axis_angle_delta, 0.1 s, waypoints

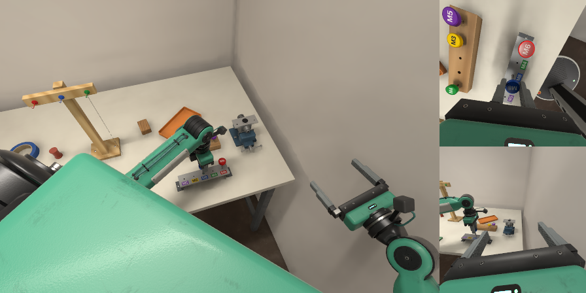R 505 -71 341, 60 78 -16, 79 -57 23, 110. L 479 321 100, 0 0 -100, -55 -83 0, 29. Camera 118 37 854, 51 30 -81, 50 -86 0

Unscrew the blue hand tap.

right position: -0.1 0.0 0.0; rotation: -0.02 -0.99 -0.10 0.1
left position: 0.0 0.0 0.1; rotation: 0.00 0.00 -1.00 17.7; gripper: 3.9
